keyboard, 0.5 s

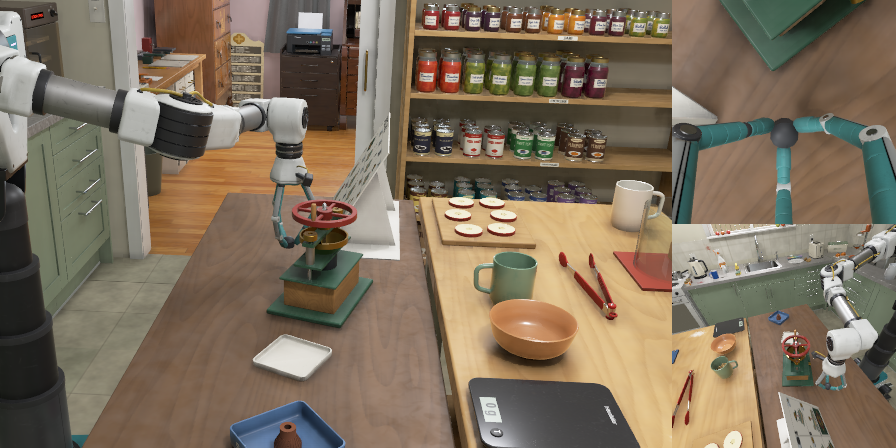R -91 639 1511, 0 100 0, -100 0 -7, 23, tips 0 -18 199, 15 9 199, -16 9 199. Base. Camera 700, 1 37 93, 100 -3 0

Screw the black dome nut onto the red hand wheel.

> d13 r123 s26 q15 x16 thumb 0 5 -2 index -5 -3 -2 middle 6 -3 -2
